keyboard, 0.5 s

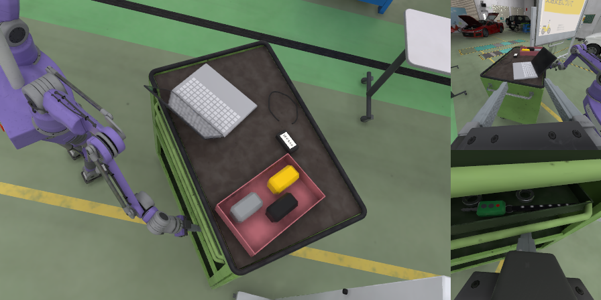R 101 1546 331, 71 70 7, 10 0 -99, 0. L -228 986 1264, 59 31 -75, -76 -10 -64, 80. Camera 2209, 12 90 42, 99 -14 0

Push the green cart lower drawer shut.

R> a20 s9 z15
